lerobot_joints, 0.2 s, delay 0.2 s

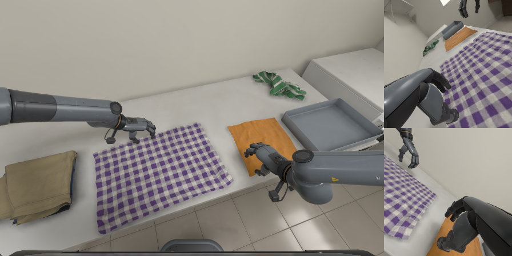R joints 76 95 -117 140 163 35 -73, 411 -230 934, 26 10 -96, 90 34 28, 50, tips 17 14 124, 27 80 124, 6 81 124, -16 83 121. L joints 80 66 -111 95 139 -17 -60, 556 215 885, 2 -3 -100, -46 89 -4, 51, tips 17 -14 124, 27 -81 124, 6 -83 125, -16 -83 121. Torso joints 756. Base. Head 0 52. Camera 126 0 1504, 62 0 -78, 0 -100 0
{"right_j1.pos": 75.7, "right_j2.pos": 95.5, "right_j3.pos": -117.5, "right_j4.pos": 139.7, "right_j5.pos": 163.0, "right_j6.pos": 35.3, "right_j7.pos": -72.5, "right_grip.pos": 52, "right_thumb_x.pos": 17.2, "right_thumb_y.pos": 14.2, "right_thumb_z.pos": 123.8, "right_index_x.pos": 26.6, "right_index_y.pos": 80.3, "right_index_z.pos": 124.3, "right_middle_x.pos": 5.6, "right_middle_y.pos": 81.0, "right_middle_z.pos": 124.2, "right_ring_x.pos": -15.8, "right_ring_y.pos": 82.8, "right_ring_z.pos": 120.7, "left_j1.pos": 79.6, "left_j2.pos": 66.1, "left_j3.pos": -110.9, "left_j4.pos": 95.2, "left_j5.pos": 139.1, "left_j6.pos": -17.4, "left_j7.pos": -60.4, "left_grip.pos": 53, "left_thumb_x.pos": 17.0, "left_thumb_y.pos": -14.4, "left_thumb_z.pos": 123.6, "left_index_x.pos": 26.6, "left_index_y.pos": -80.6, "left_index_z.pos": 124.4, "left_middle_x.pos": 5.6, "left_middle_y.pos": -83.4, "left_middle_z.pos": 124.7, "left_ring_x.pos": -15.8, "left_ring_y.pos": -82.5, "left_ring_z.pos": 121.2, "t1.pos": 755.7, "forward.pos": 0.0, "left.pos": 0.0, "turn_left.pos": 0.0, "pan.pos": 0.0, "tilt.pos": 51.7}

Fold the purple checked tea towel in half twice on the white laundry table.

{"right_j1.pos": 88.1, "right_j2.pos": 90.5, "right_j3.pos": -128.3, "right_j4.pos": 137.6, "right_j5.pos": 164.0, "right_j6.pos": 35.0, "right_j7.pos": -69.2, "right_grip.pos": 54, "right_thumb_x.pos": 17.2, "right_thumb_y.pos": 12.2, "right_thumb_z.pos": 123.8, "right_index_x.pos": 26.6, "right_index_y.pos": 81.3, "right_index_z.pos": 125.3, "right_middle_x.pos": 5.6, "right_middle_y.pos": 80.8, "right_middle_z.pos": 124.6, "right_ring_x.pos": -15.9, "right_ring_y.pos": 82.3, "right_ring_z.pos": 120.7, "left_j1.pos": 76.4, "left_j2.pos": 58.8, "left_j3.pos": -106.1, "left_j4.pos": 85.4, "left_j5.pos": 138.5, "left_j6.pos": -24.2, "left_j7.pos": -63.3, "left_grip.pos": 54, "left_thumb_x.pos": 17.0, "left_thumb_y.pos": -11.9, "left_thumb_z.pos": 123.5, "left_index_x.pos": 26.7, "left_index_y.pos": -80.5, "left_index_z.pos": 124.3, "left_middle_x.pos": 5.6, "left_middle_y.pos": -80.9, "left_middle_z.pos": 124.6, "left_ring_x.pos": -15.9, "left_ring_y.pos": -81.9, "left_ring_z.pos": 121.2, "t1.pos": 755.3, "forward.pos": 0.0, "left.pos": 0.0, "turn_left.pos": 0.0, "pan.pos": -0.2, "tilt.pos": 51.7}
